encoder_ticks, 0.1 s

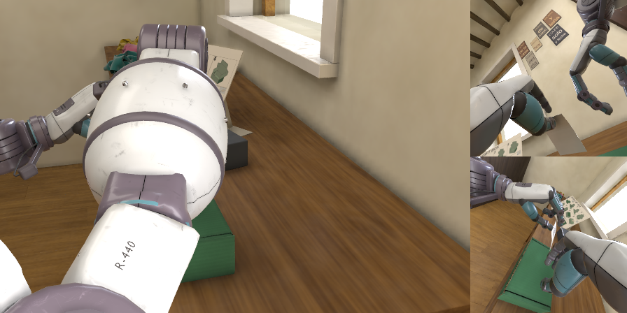R joints 53 43 -44 122 61 -71 -11, 576 -66 191, 8 0 -100, 39 92 4, 33, tips 21 31 153, 30 85 155, 6 85 154. L joints 14 32 -36 130 112 41 -99, 586 83 232, 90 -10 -43, -43 5 -90, 4, tips 22 -40 154, 24 -76 155, 8 -54 93. Torso joints 513. Base. Camera 248 -772 535, 50 78 -38, 84 -54 -1
2656,2536,1548,3433,2744,1243,1924,33,21,31,153,30,85,155,6,85,154,2203,2414,1636,3523,3322,2515,927,4,22,-40,154,24,-76,155,8,-54,93,513,0,0,2048

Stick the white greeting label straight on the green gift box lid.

2651,2513,1517,3449,2764,1220,1915,53,21,20,153,30,96,155,6,96,154,2211,2476,1683,3503,3274,2412,1071,4,22,-40,153,24,-76,155,8,-54,93,513,0,0,2048
